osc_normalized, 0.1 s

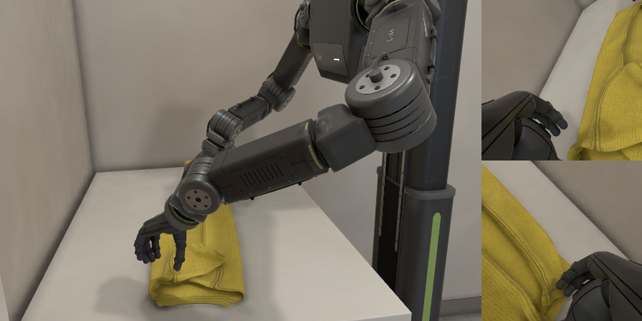R 423 -162 41, -8 0 -100, 100 3 -8, 40, tips 12 13 105, 17 66 105, 3 66 105, -10 66 103, -23 68 92. L 510 250 72, 6 -6 -100, -71 70 -9, 40, tips 13 -13 105, 17 -66 105, 4 -66 105, -11 -66 102, -23 -68 92. Base. Camera 482 984 464, -15 -95 -28, -99 16 -2

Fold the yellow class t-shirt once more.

[-0.003, -0.003, 0.042, 0.002, -0.026, 0.014, 0.00, 0.000, 0.000, 0.000, 0.000, 0.000, 0.000, 0.000, 0.000, 0.000, 0.000, 0.000, 0.000, 0.000, 0.000, 0.000, 0.000, 0.000, 0.000, 0.000, 0.000, 0.000, -0.02, 0.000, 0.000, 0.000, 0.000, 0.000, 0.000, 0.000, 0.000, 0.000, 0.000, 0.000, 0.000, 0.000, 0.000, 0.000, 0.000, 0.000, 0.000]
